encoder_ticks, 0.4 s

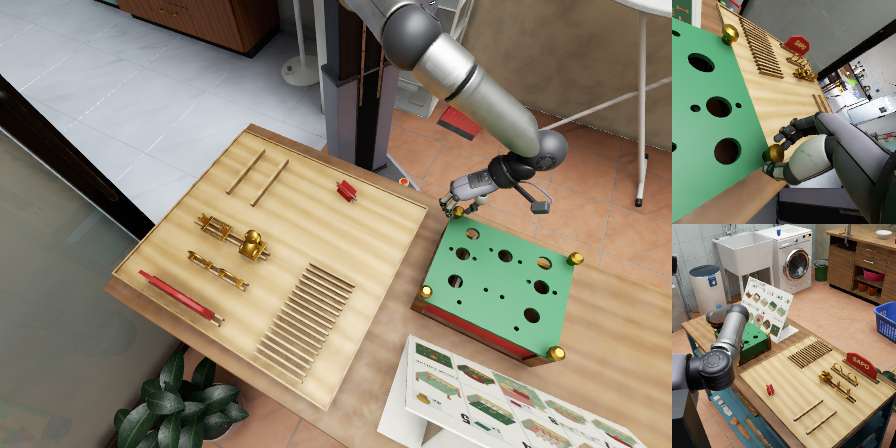R joints 99 18 50 65 103 96 -19, 530 -173 117, 0 1 -100, -51 -86 -1, 26, tips 12 18 105, 21 57 105, 5 57 105, -9 36 47. Torso joints 827. Base. Camera 725 -581 748, -43 23 -88, 51 86 -3
3171,2250,2622,2785,3219,3141,1831,26,12,18,105,21,57,105,5,57,105,-9,36,47,827,0,0,2048

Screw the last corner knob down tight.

3305,2366,2529,3156,2883,2886,1515,31,12,17,105,21,61,105,5,61,105,-9,34,54,827,0,0,2048
